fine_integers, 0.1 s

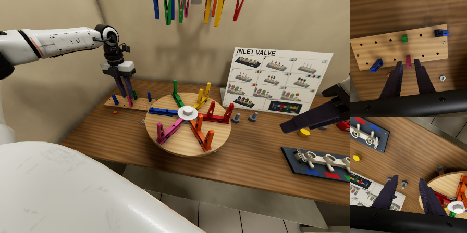R 433 -138 234, 36 10 -93, -55 83 -12, 50. L 467 487 87, 0 1 -100, 30 -95 0, 28. Base. Head 28 46. Camera 141 38 444, 61 33 -72, 47 -88 0
43286,-13804,23445,-8301,26310,-177,4969,46687,48712,8741,-31004,-4787,-88,2776,0,0,0,4895,8013

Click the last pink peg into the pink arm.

43284,-13803,23442,-8301,26310,-176,4969,46733,48620,6718,-31005,-4790,-106,2776,0,-3,0,4891,8015
